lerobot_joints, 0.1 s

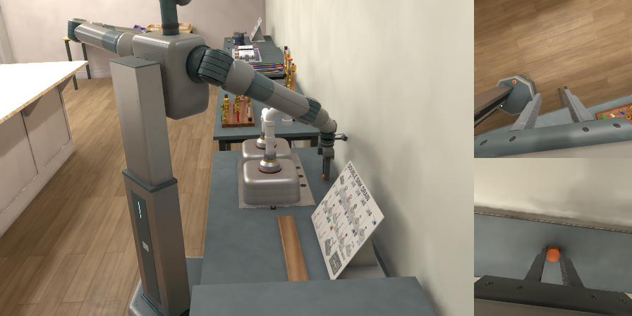R joints 58 18 -90 41 -103 61 -113, 703 -247 16, 0 -1 -100, -66 -75 1, 33. L joints 63 113 -72 127 94 -78 -35, 280 590 408, 0 0 -100, 77 64 0, 60. Torso joints 849. Base. Camera -807 -1394 984, 58 70 -42, 76 -65 -4
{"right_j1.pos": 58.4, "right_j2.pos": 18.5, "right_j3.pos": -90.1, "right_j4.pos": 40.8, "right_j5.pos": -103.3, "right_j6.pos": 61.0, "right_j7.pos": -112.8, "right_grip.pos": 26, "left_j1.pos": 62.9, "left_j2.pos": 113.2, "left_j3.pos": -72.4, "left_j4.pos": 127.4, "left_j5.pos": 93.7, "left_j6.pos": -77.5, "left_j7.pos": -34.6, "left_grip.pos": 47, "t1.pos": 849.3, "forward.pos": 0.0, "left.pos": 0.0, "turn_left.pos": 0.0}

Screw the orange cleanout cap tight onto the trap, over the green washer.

{"right_j1.pos": 59.3, "right_j2.pos": 20.0, "right_j3.pos": -90.4, "right_j4.pos": 44.4, "right_j5.pos": -103.7, "right_j6.pos": 62.0, "right_j7.pos": -110.7, "right_grip.pos": 18, "left_j1.pos": 62.9, "left_j2.pos": 113.2, "left_j3.pos": -72.4, "left_j4.pos": 127.4, "left_j5.pos": 93.7, "left_j6.pos": -77.5, "left_j7.pos": -34.6, "left_grip.pos": 47, "t1.pos": 849.3, "forward.pos": 0.1, "left.pos": 0.1, "turn_left.pos": 0.0}
